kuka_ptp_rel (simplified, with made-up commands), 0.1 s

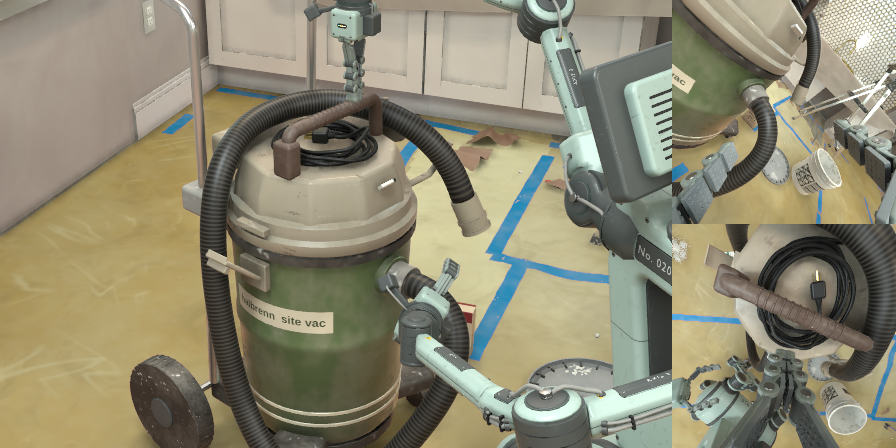R joints 15 132 -24 68 129 -101 22, 309 -669 840, 0 1 -100, -81 -59 0, 0. L joints 82 -3 -103 86 -14 30 -33, 305 -355 586, -52 -81 -25, -56 10 83, 116. Torso joints 27. Camera 1032 970 1529, -34 -81 -47, -92 39 0

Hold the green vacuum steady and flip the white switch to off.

R: PTP_REL {A1 -1.98, A2 -0.80, A3 0.76, A4 -2.52, A5 -0.05, A6 -0.13, A7 0.01}
R: GRIP(0.3)
L: PTP_REL {A1 -1.56, A2 -0.62, A3 -0.23, A4 0.76, A5 0.71, A6 -3.96, A7 1.07}
